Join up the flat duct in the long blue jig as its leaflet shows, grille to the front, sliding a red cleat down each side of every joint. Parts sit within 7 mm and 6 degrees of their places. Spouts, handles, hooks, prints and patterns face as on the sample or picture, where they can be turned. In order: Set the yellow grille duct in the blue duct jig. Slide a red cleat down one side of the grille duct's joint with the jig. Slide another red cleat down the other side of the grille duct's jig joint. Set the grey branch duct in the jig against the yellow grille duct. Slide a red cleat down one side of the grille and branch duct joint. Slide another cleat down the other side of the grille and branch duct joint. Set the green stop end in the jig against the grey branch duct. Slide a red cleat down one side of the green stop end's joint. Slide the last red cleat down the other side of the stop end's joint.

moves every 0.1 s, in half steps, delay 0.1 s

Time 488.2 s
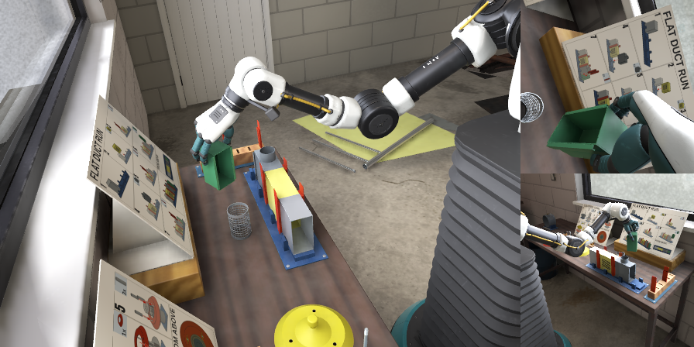C534 R457633475476592531422501437048t515514624i523577625m506578625r490543556l478542551e558618481

R507492615500530500500
R515498613500530500500
R526506610500528500500
R538514605500526500500
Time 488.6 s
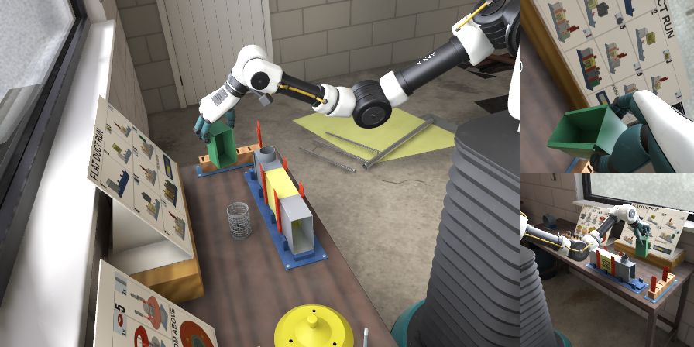C534 R459633498483592534411500454048t515514624i523577625m506578625r490543556l478542551e561619495

R553524593500524500500
R569534578500522500500
R581546554500518500500
R584558528500512500500
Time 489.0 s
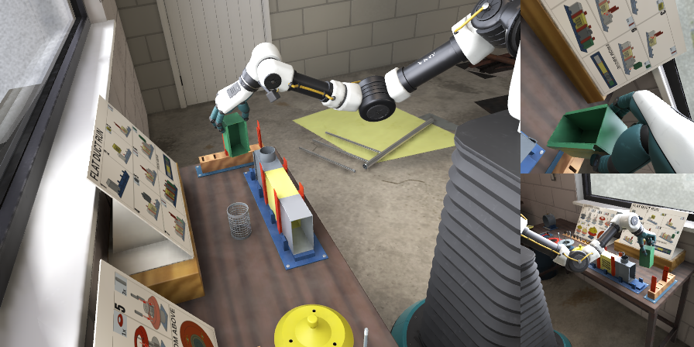C534 R470639517488592537405500469048t515514624i523577625m506578625r490543556l478542551e573626513

R568560505
R547554491
R524536489499502498500
hold
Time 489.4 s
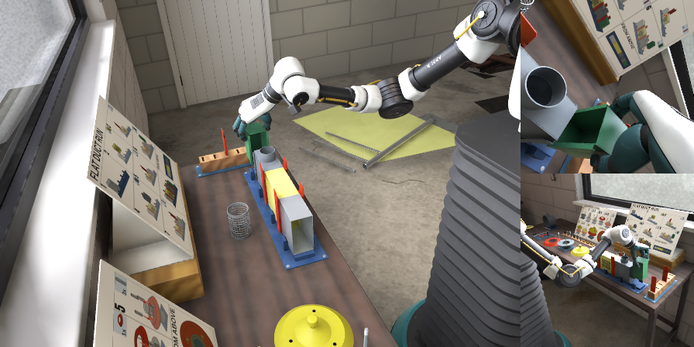C534 R482651518490592537404500473048t515514624i523577625m506578625r490543556l478542551e585631520

R503502498
hold
hold
R503502498497504500500
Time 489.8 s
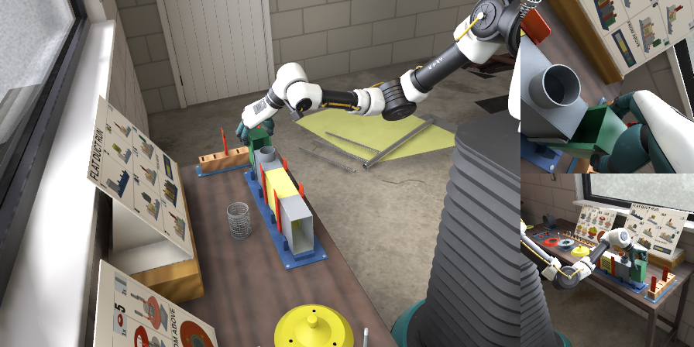C534 R483653518491593536403501474048t515514624i523577625m506578625r490543556l478542551e585631519

R505510496494508499500
R506522495494508499500
R506528495494506499500
R505528493497504500500
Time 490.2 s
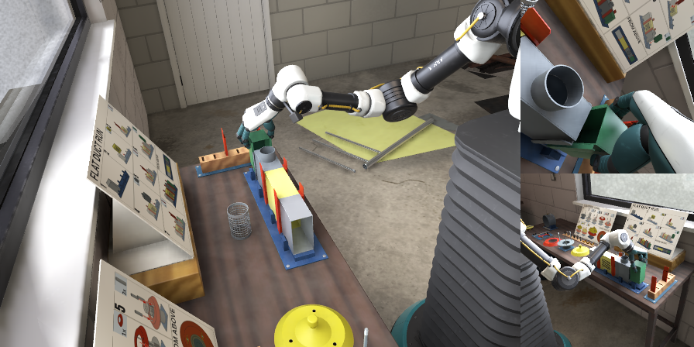C534 R483656517493594534402500478048t515514624i523577625m506578625r490543556l478542551e586633518

R505520493
R505512491
R504506492
R502502493
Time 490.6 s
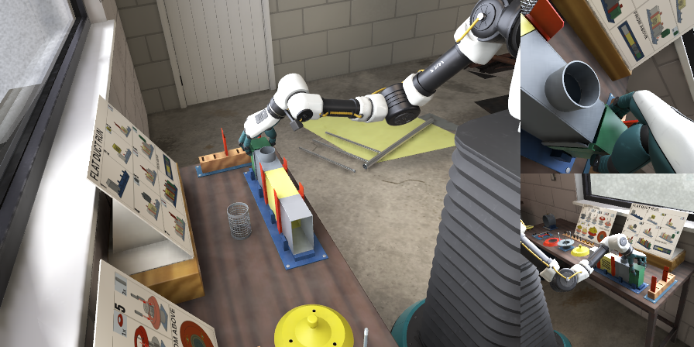C534 R484661516493594533402500479048t515514624i523577625m506578625r490543556l478542551e587635516

hold
R503498498
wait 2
Rt501508499i500496499m500495499
Rt501500500i500499500m500499500
Rt500498500i500502500m500502500
Rt500496500i500504500m500504500
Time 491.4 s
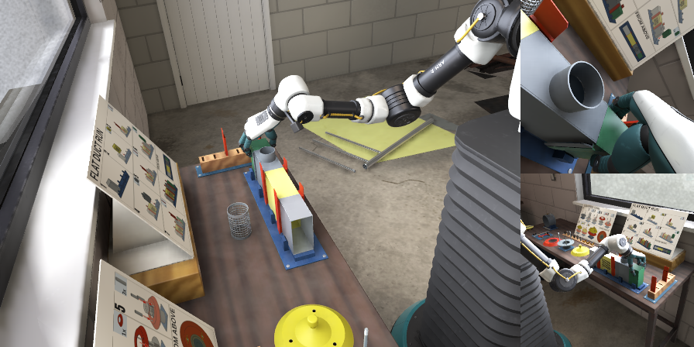C534 R484661515493594533402500479051t515512624i523578625m506579626r490543556l478542551e587635516

Rt500492500i500511500m500510500r500499502l500499501
Rr500497503l501497503
Rt500496500i500506500m500505500r500498506l500498505
Ri500501500r500499504
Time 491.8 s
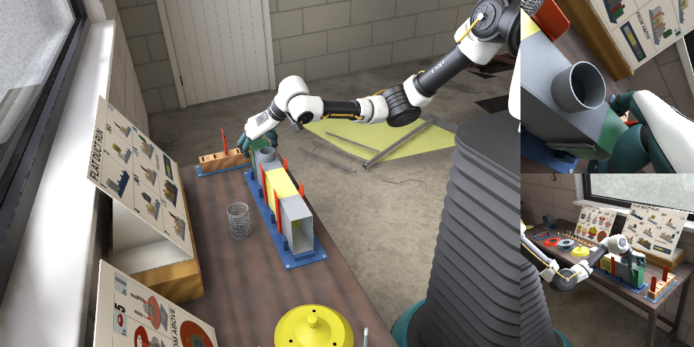C534 R484661515493594533402500479068t514505624i523588625m506588626r490540559l479539554e587635516

Rt501501500l500500502
Rr500500502l501500502
R502496499
Rr500500502
Rr500500502l500500502
R502494499r500500502
R502478499r500500502l500500502
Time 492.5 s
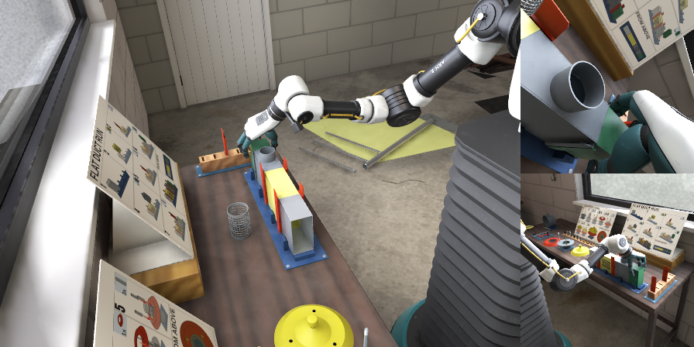C534 R484661515493594533402500479067t515506624i523588625m506588626r490540565l478539559e587635516

R503458498
R503430498498498501500
R505414496494498499500t500506500i500495500m500494500
R505420493484494500500t500512500i500489500m500488500
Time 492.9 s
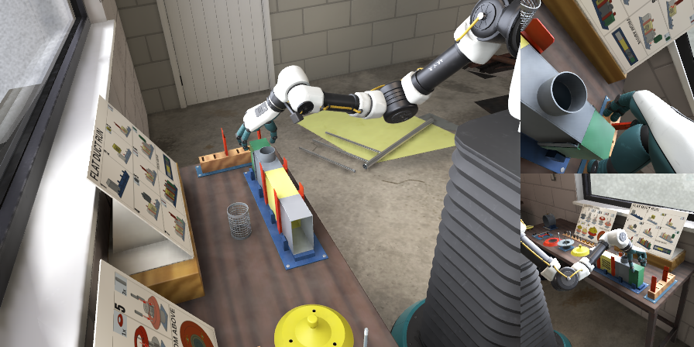C534 R484650515493595532402500478065t515507624i523587626m506587626r490540566l478539560e584631520

R506442488477490500500t500512500i500489500m500488500
R508466488477488500500t500511500i500488500m500487500
R507480489482492499500t500510500i500488500m500487500
R505488493489496499500t500509500i500488500m500487500
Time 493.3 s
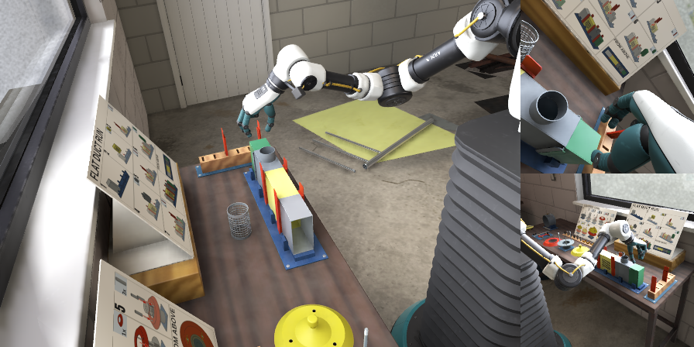C534 R485642513491598517404496472034t515521624i523571626m506570626r490540566l478539560e584624529

Rt500509500i500494500m500494500
Rt500505500i500494500m500496500
Rt500504500
Rt499500500i500499500m500498500
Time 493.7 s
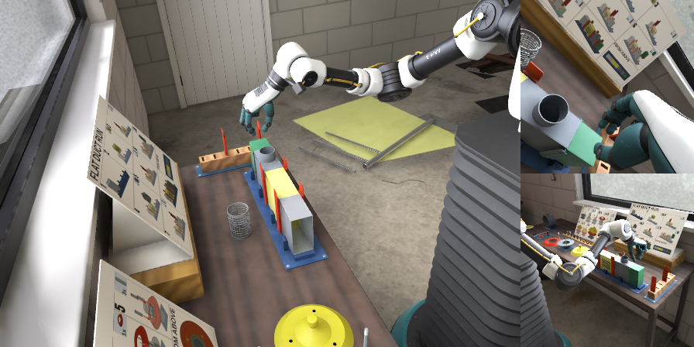C534 R485642512492598515404496472018t515529625i523562626m506562626r490540566l478539560e585623530

Rt500506499i500497499m500497499r500500499l500500499 B500497499
Rt500503500i500499500m500500499r500500501l501500500 B500489495
B500477490
Rr500500501 B500467485
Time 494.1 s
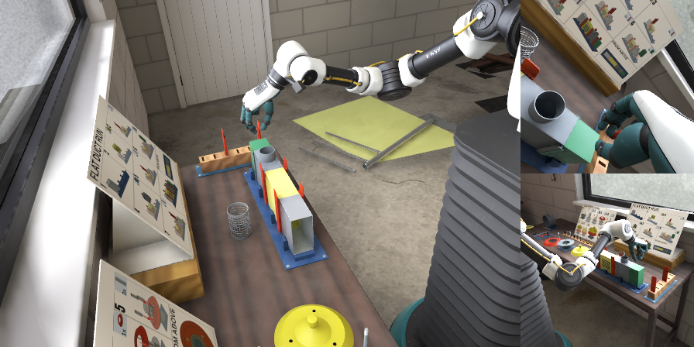C534 R485641518492598516404496473013t515533624i524561626m506561625r490540566l479539559e584622536

B500461483
B500461483
B500464484
B500473487
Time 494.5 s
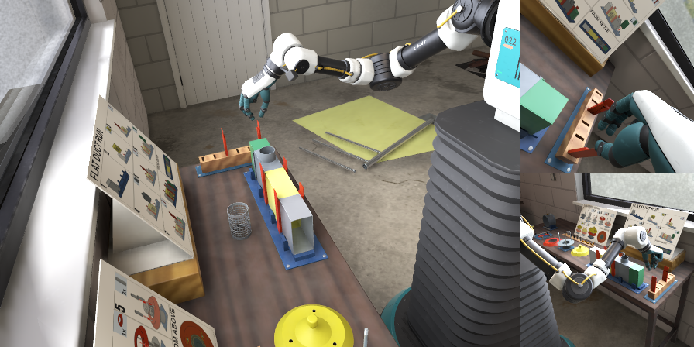C534 R483642544493599516402496478014t515532625i524561626m506561625r490540566l479539560e584622555

B500484492
hold
hold
hold
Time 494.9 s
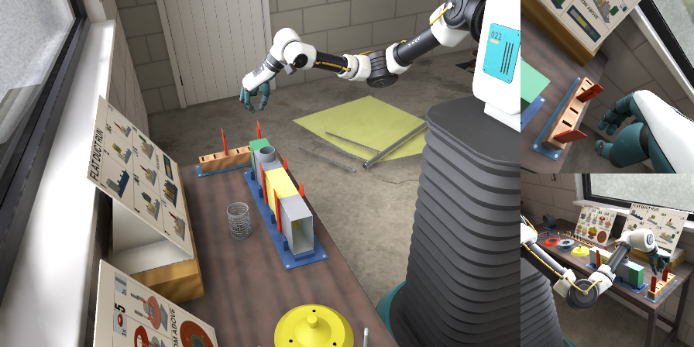C534 R483641548493598516402496480014t515532625i524561626m506561625r490540566l479539560e584623559

hold
hold
hold
hold
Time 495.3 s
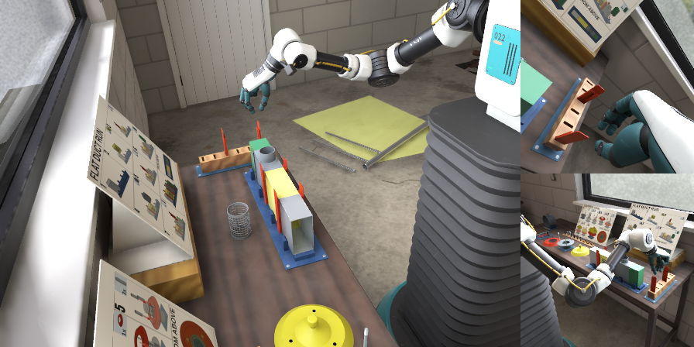C534 R483642549493598516402496480014t515532625i524561626m506561625r490540566l479539560e584623559

hold
hold
hold
hold
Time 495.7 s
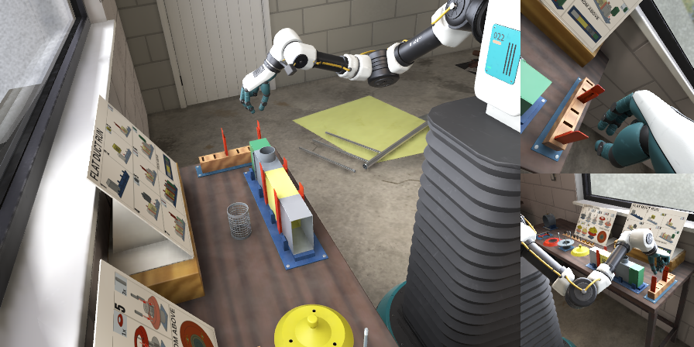C534 R483642549493598516402496480014t515532625i524561626m506561625r490540566l479539560e584623559

R502502496496498501500
R502506493490496500500
R504514492483492501500
R504516489478492502500
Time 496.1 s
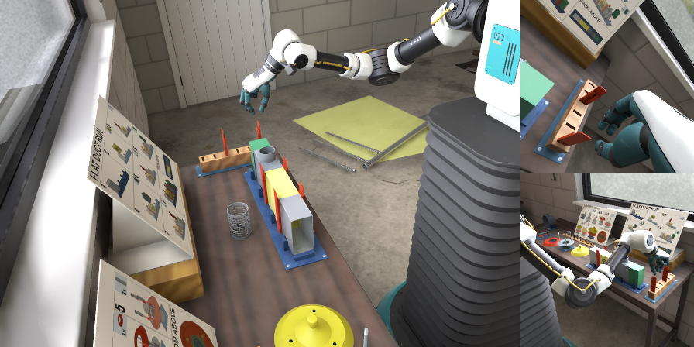C534 R483644548492599509403495477014t515532625i524561626m506561625r490540566l479539560e586621562

R504516489480492501500
R504510492484494500500
R502504496490496500500
R502500496
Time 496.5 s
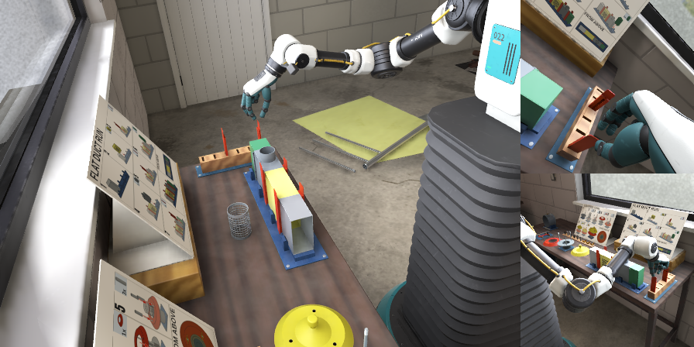C534 R483647546492600498404492474014t515532625i524561626m506561625r490540566l479539560e588618565

hold
hold
hold
R502512499
R502530499
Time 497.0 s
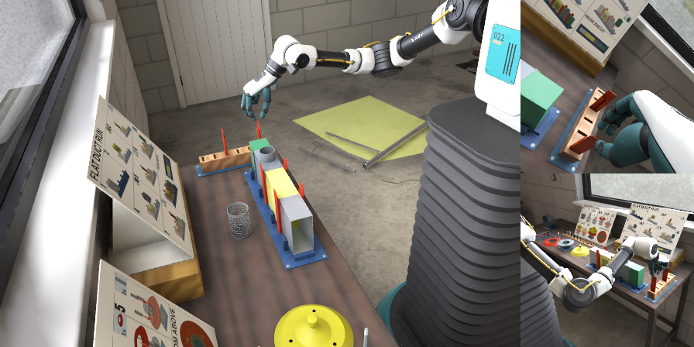C534 R483647546492600497404491473014t515532625i524561626m506561625r490540566l479539560e588619565

R503540498
R502536496503500500500
R500520497
hold
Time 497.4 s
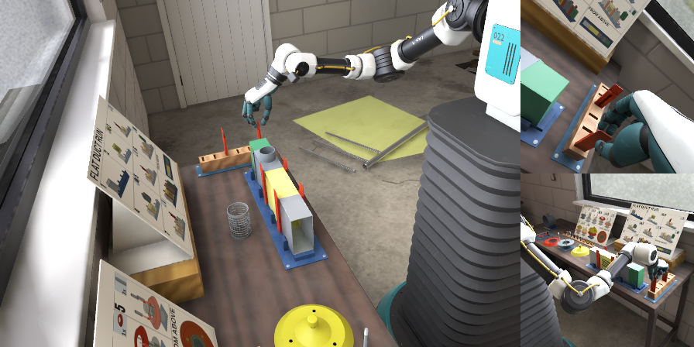C534 R484655545492600498404492473014t515532625i524561626m506561625r490540566l479539560e589623562

hold
Rt500506500i500494500m500496501
hold
Rt500506500i500493500m500495500
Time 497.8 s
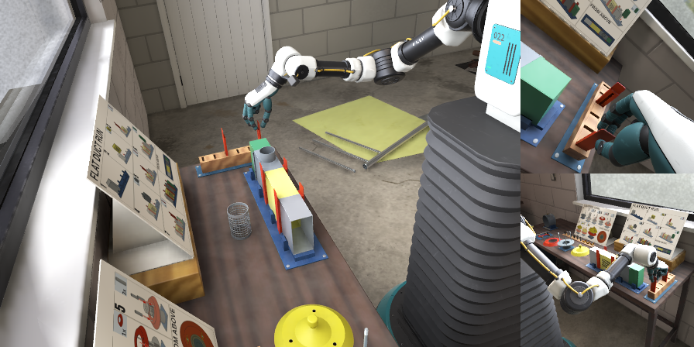C534 R483655546492600498404492473006t515536625i524557626m506559626r490540566l479539560e589623562

Rt500505500i500493500m500494500
Rt500505500m500494500
Rt500502499i500497499m500497499
Rt500509497i499495498m500498498r500500499l500500499
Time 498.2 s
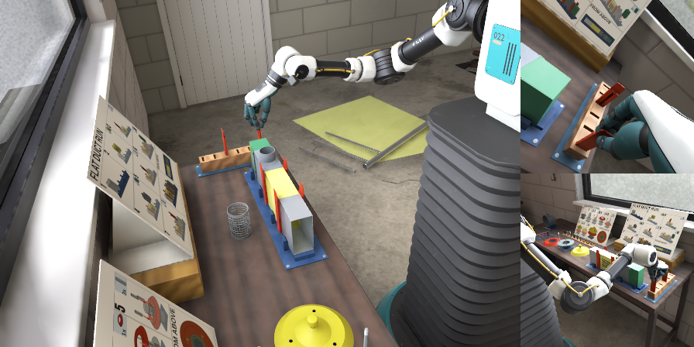C534 R483655546492600498404492473000t515539625i524552626m506553626r490540566l479539560e589623562

Rt501517493i498492496m500495496r500500497l500500498
Rt502522491i497490496m500493496l500500497
Rr500500497
Rt502520492i496489496m499493496r500500497l501500497
Ri497488495r500500497
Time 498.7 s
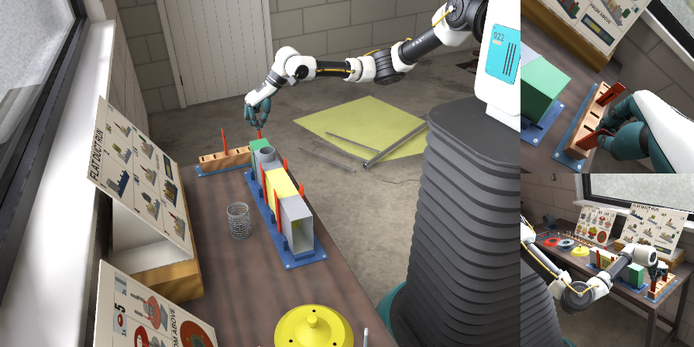C534 R483655546492600498404492473000t515541624i524552626m507553625r490540563l479539557e589623562

Ri497488495r500500497l501501498
R500494497r500500497l500500498
hold
Rr500501497l500500498
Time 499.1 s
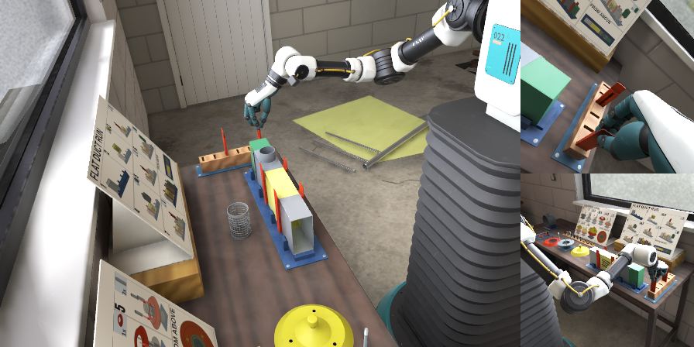C534 R483655546492600498404492473000t515541624i524552626m506553625r491540559l479539554e589623562

hold
hold
R502474499t504530485i495484492m499488494r499501499l500501500
R503450498t506538477i494479489m499484490
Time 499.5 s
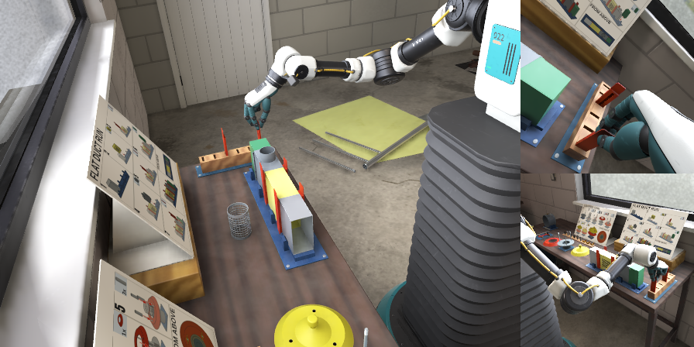C534 R483655545492600498404492474000t515541624i524552626m506553624r491541557l479540552e589623562

R508420491t506539476r499501499l500501500
R521400478498500501500t505540476r500502499l500501499
R544412455498500504500t506538477i492479489
R563436432498500504500l500501499
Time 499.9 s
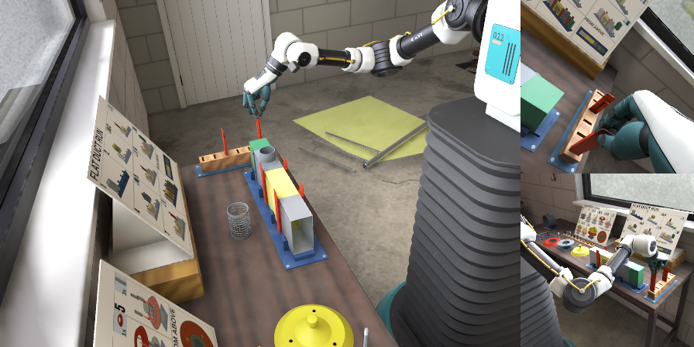C534 R486639543491600498404491474000t515542624i524552626m505552624r490543556l478541551e590613570

R566450412498500504500
R554450404498500504500
R534450404498498504500
R515454409498498504500
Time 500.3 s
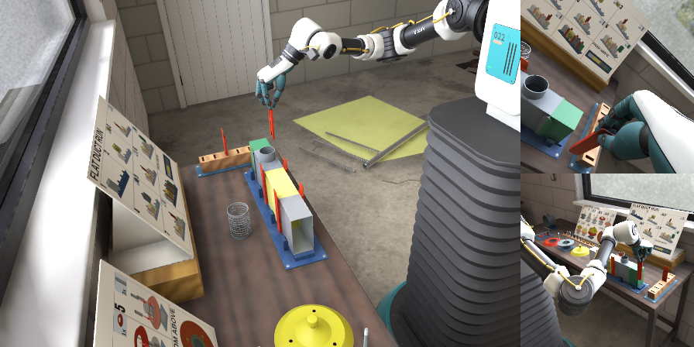C534 R497629526487599497404487474000t515542624i525551626m505552624r490543556l478542551e591617568

R505460419498500504500
R502468432
R502478458i493478488m500484491
R502488480
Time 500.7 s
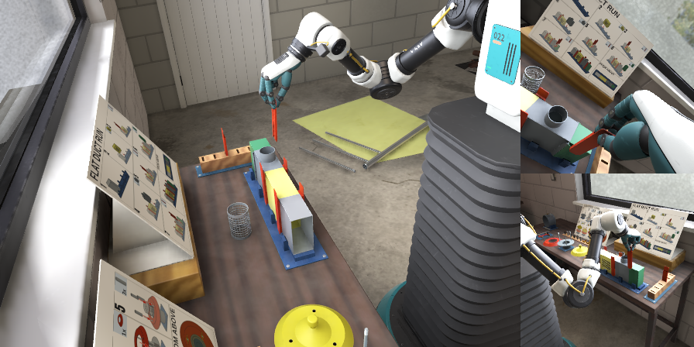C534 R498622511485599496405484474000t515542624i525551626m505553624r490543556l478542551e581632545

hold
hold
hold
hold
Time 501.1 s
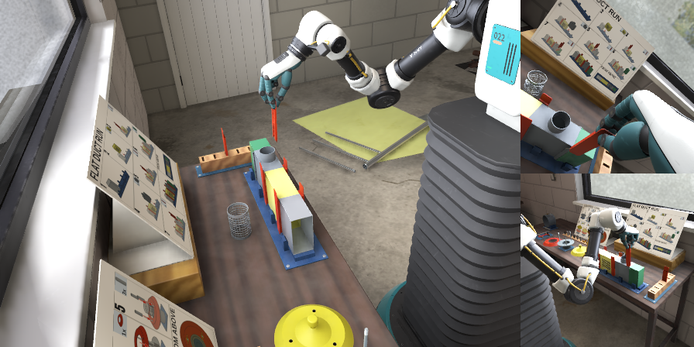C534 R498621510485599496405484474000t515542624i523552626m505552624r490543556l478542551e581633543

hold
R502498496
R502498496
hold
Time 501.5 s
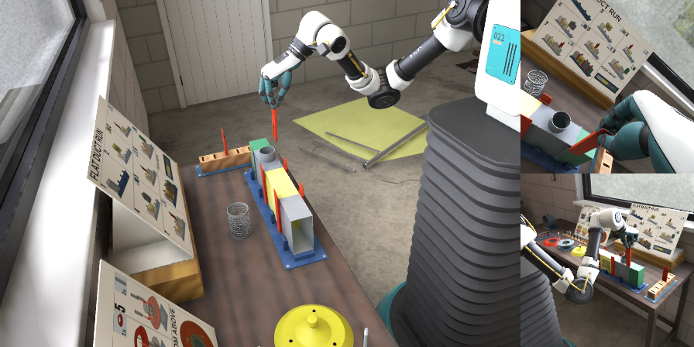C534 R498622510485599496405485474000t515542624i523552626m505552624r490543556l478542551e581633543

hold
R503498498
R503508498498502501500
R502518499496504501500
